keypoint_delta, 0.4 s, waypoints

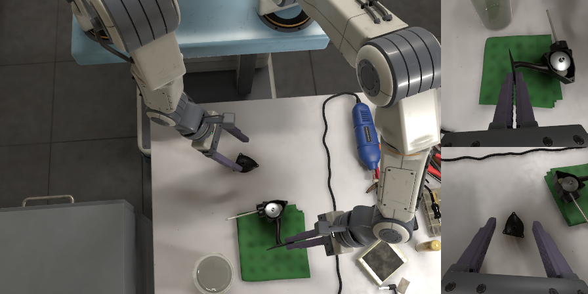R 45 903 273, 60 79 -15, -24 0 -97, 60. L 156 917 72, -60 79 -10, -16 0 99, 3. Camera 980, 0 95 30, 100 0 0

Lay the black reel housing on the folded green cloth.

R504519508506498477486498483 L528524482500500492500500501
